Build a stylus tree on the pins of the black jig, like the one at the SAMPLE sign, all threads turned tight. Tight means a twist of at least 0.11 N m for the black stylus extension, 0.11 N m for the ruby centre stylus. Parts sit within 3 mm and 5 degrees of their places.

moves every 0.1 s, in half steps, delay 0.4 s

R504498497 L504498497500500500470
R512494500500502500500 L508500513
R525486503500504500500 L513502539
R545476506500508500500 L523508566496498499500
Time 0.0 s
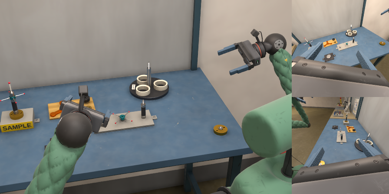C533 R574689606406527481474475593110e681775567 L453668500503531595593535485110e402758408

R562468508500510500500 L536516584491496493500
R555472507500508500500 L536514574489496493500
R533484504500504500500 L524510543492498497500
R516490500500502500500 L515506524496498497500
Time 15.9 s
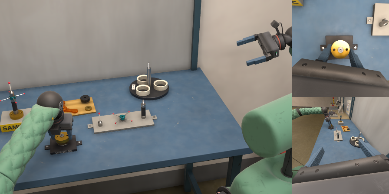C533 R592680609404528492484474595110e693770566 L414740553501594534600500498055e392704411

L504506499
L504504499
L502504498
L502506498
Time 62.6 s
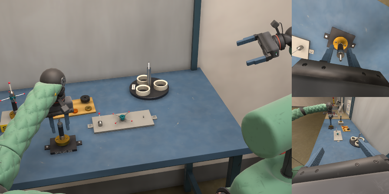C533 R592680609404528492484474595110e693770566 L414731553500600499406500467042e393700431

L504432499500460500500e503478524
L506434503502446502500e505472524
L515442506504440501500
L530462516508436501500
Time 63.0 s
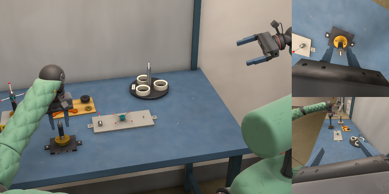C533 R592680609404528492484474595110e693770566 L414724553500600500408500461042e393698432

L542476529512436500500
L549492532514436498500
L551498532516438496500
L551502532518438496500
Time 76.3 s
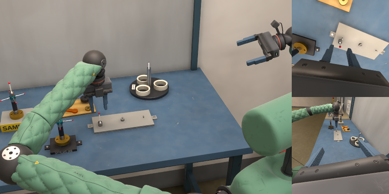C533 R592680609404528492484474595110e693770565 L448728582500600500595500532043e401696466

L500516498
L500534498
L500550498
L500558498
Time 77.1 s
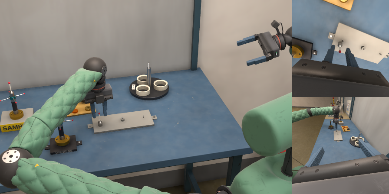C533 R592680609404528492484474595110e693770566 L448739582500600500595500532035e400700466

hold
hold
hold
hold
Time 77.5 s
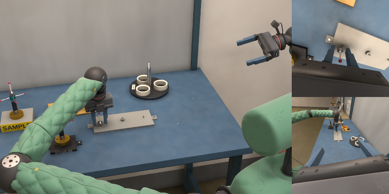C533 R592680609404528492484474595110e693770566 L448746582500600501595499531035e400703465

hold
L500498498
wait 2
L500496498500500500466
hold
L502496498
hold
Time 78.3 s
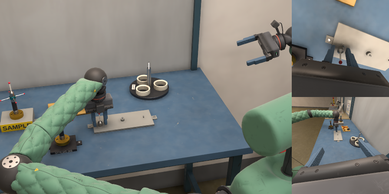C533 R592680609404528492484474595110e693770565 L448746582500600501595499531035e400704465

hold
L502486498
L502468498
L497454494500492500500
L490448489500482500500
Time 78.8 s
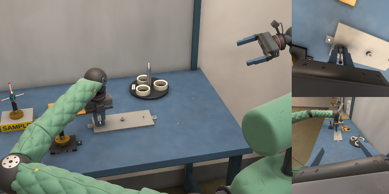C533 R592680609404528492484474595110e693770565 L448746582500600501595499531017e400704464

L486452488500474502500e503480504
L486462486500466500500
L486470486498464500500
L484476486498464500500
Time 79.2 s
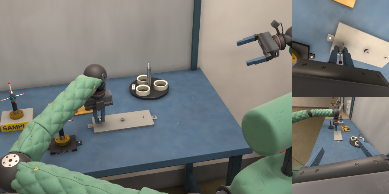C533 R592680609404528492484474595110e693770566 L447740581500600500594499535017e400701464

L484476484500464500500
L484476484500464500500
L483474482500464500500
L484476484500464500500
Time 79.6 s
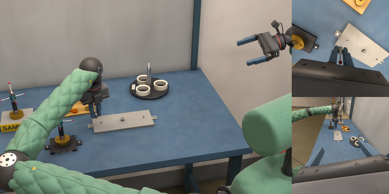C533 R592680609404528492484474595110e693770566 L444732578500600500582500557017e399698461

L484478484500462502500
L483480482500464502500
L483480482500464500500e499490494
L483478482500464500500
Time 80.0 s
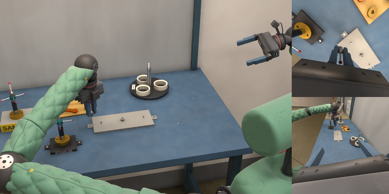C533 R592680609404528492484474595110e693770566 L440728575500600500563500577017e398697457

L483478482500464500500
L483480482500464500500
L481480482500464500500
L481480482500464500500
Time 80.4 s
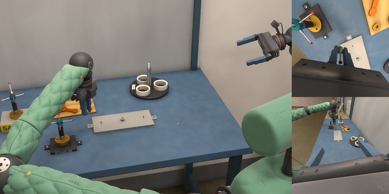C533 R592680609404528492484474595110e693770566 L436724571500600500539500592017e397695453

L481480482500464500500
L483482482500464500500
L481482480500464500500
L481482480500464500500
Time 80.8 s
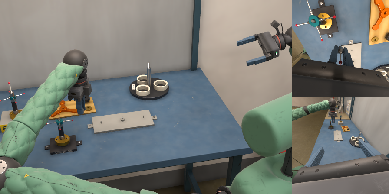C533 R592680609404528492484474595110e693770566 L432720568500600500512500599017e396694449

L483482482500464500500
L483482482498466500500
L481482480498464500500e499494492
L481484480500464500500e499494490
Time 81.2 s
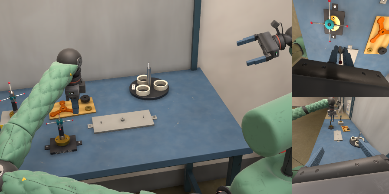C533 R592680609404528492484474595110e693770566 L427717564500600500485500599017e395694445

L481484480500464502500e499496492
L481484480500464502500
L481484480500464500500
L479486479500464500500
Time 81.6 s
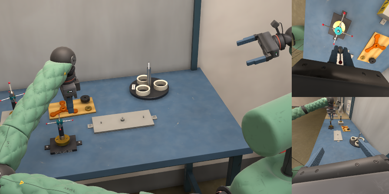C533 R592680609404528492484474595110e693770566 L423714560500600499458501591017e394692441

L479496481500468500500
L479508481500474500500
L486514486500482500500
L495516493
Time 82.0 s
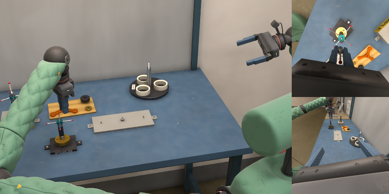C533 R592680609404528492484474595110e693770565 L418711556500600500435500576017e394692437

L504510497
hold
hold
hold
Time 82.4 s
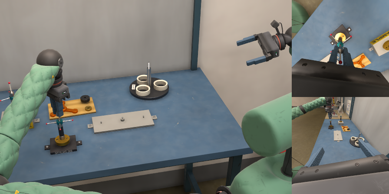C533 R592680609404528492484474595110e693770565 L414714553500600500423500563017e393694433

hold
hold
hold
hold
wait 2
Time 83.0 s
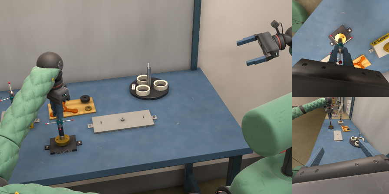C533 R592680609404528492484474595110e693770565 L414715553500600500423500564017e393694433

hold
L502498498
L502502498
L504504497
L504504499
L502506500
L502506498
L504506497
L504506497
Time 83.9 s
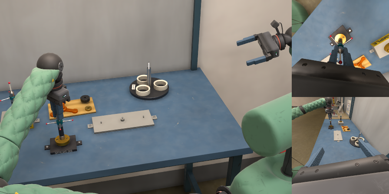C533 R592680609404528492484474595110e693770565 L414716553500600500423500564017e393695433

hold
L502496500500500500500
hold
hold
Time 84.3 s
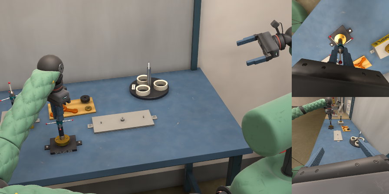C533 R592680609404528492484474595110e693770565 L414717553500600500423500564017e393695432

hold
hold
hold
L502498498500534500500
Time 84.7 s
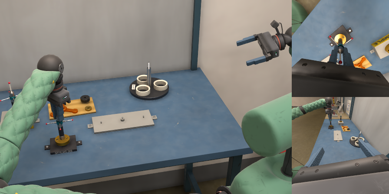C533 R592680609404528492484474595110e693770565 L414717553500600500423500564017e393695432

L502498498500570500500
L502498500500590500500
L502498500500602500500e502502514
L502498500500606500500
L502498500500610500500
L502498500500606500500
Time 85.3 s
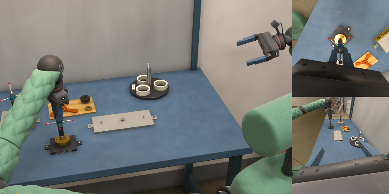C533 R592680609404528492484474595110e693770565 L414717553500600500449500586017e393696432

L502498500500608500500e502498512
L504498499500606500500
L504498497500608500500
L504498497500610500500
